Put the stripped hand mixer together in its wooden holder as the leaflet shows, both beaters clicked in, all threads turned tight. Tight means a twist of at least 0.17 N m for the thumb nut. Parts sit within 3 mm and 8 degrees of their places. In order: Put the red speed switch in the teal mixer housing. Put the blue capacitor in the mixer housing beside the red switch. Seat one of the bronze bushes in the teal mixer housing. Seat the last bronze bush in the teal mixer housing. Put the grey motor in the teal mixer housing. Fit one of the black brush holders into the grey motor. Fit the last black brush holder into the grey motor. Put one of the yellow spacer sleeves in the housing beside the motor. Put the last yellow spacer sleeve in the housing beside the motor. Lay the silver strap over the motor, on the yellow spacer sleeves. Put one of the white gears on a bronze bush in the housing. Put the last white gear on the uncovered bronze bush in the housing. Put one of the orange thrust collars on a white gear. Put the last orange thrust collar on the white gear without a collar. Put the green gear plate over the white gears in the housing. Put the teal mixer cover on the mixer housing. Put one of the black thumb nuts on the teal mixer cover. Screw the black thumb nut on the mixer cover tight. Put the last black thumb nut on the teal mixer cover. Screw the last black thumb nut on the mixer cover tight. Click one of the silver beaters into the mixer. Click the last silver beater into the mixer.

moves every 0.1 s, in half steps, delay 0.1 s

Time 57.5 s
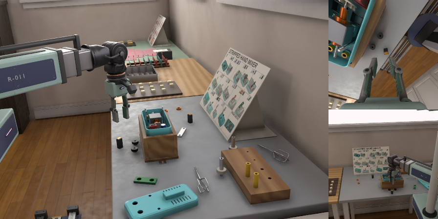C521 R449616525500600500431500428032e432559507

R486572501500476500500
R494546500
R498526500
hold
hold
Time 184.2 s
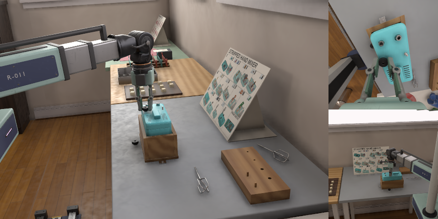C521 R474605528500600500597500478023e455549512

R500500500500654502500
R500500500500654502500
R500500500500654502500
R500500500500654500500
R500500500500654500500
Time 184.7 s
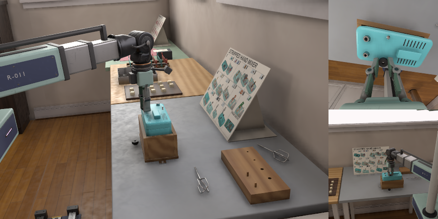C521 R474605528500600500527500404023e455549512

R500500500500654500500
R500500500500654500500
R500500500500654500500
R500500500500654500500
R500500500500654500500
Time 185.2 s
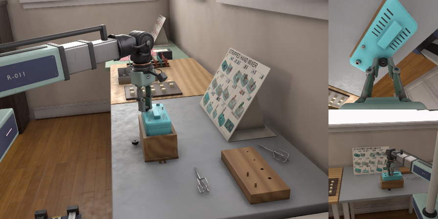C521 R474605528500600500421500438023e455549512

R500500500500654500500
R500498500500654500500
R500498500500654500500
R500498500500628500500
R500498500500584500500
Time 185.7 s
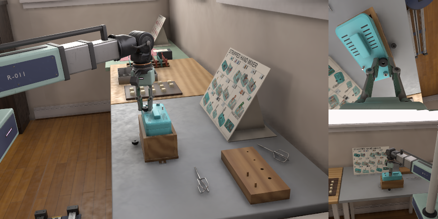C521 R474605528500600500407500537023e455549512

hold
hold
hold
hold
R500498500500500500510
R500498500500500500508
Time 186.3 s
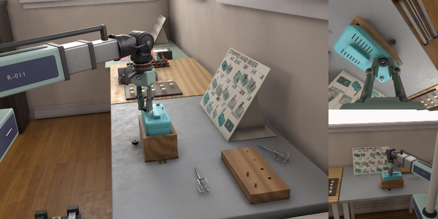C521 R474605528500600500415500553023e455549512

hold
hold
R500502500500492500500
R500502500500452500500
R500502500500406500500
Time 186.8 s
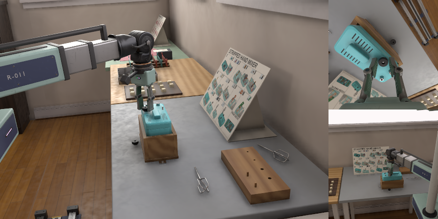C521 R474605528500600500415500552031e455549512

R500502500500370500500
R500500500500354500500
R500500500500348500500
R500500500500346500500
R500500500500346500500
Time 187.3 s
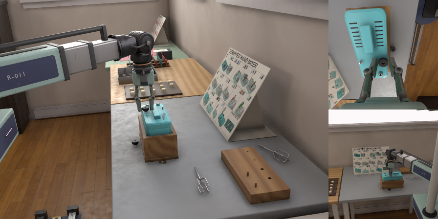C521 R474605528500600500407500464031e455549512

R500500500500346500500
R500500500500346500500
R500500500500346500500
R500500500500346500500
R500500500500346500500
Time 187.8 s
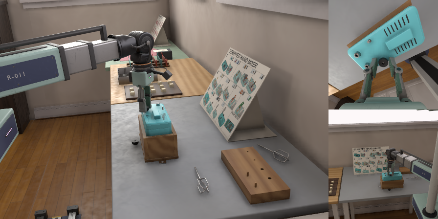C521 R474605528500600500476500403031e455549512

R500500500500346500500
R500500500500346500500
R500500500500346500500
R500500500500346500500
R500500500500346500500
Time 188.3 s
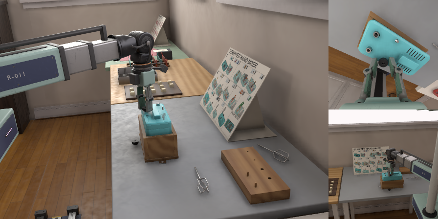C521 R474605528500600500574500433031e455549512

R500500500500346500500
R500500500500346500500
R500500500500346500500
R500500500500346500500
R500500500500346500500
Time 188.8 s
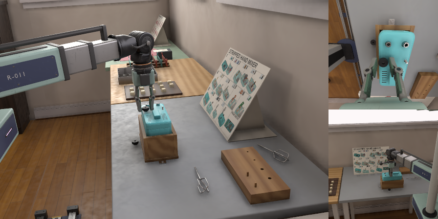C521 R474605528500600500590500543031e455549512

R500500500500346500500
R500500500500346500500
R500500500500346500500
R500500500500354500500
R500500500500394500500
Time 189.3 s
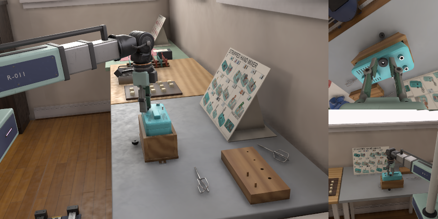C521 R474605528500600500506500600031e455549512

R500500500500440500484
hold
hold
hold
hold
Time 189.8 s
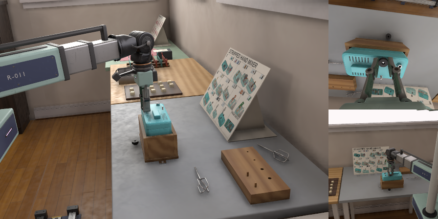C521 R474605528500600500470500595023e455549513

hold
R500500500502508500500
R500500500502548500490
R500500500500594500500
R500500500500632500500
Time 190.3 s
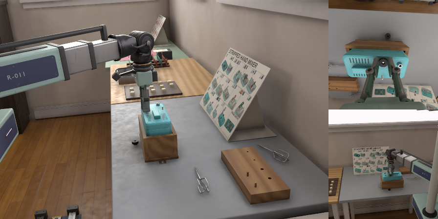C521 R474605528500600500490500599022e455549512

R500500500500648500500
R500500500500652500500
R500500500500652500500
R500500500500654500500
R500500500500654500500
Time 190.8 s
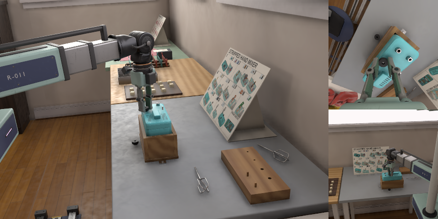C521 R474605528500600500581500559022e455549512

R500500500500654500500
R500500500500654500500
R500500500500654500500
R500500500500654500500
R500500500500654500500
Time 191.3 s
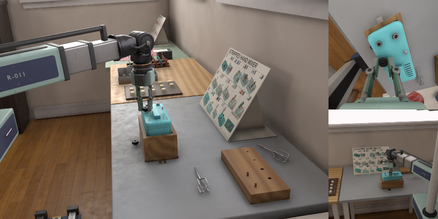C521 R474605528500600500595500467022e455549512

R500500500500654500500
R500500500500654500500
R500500500500654500500
R500500500500654500500
R500498500500654500500
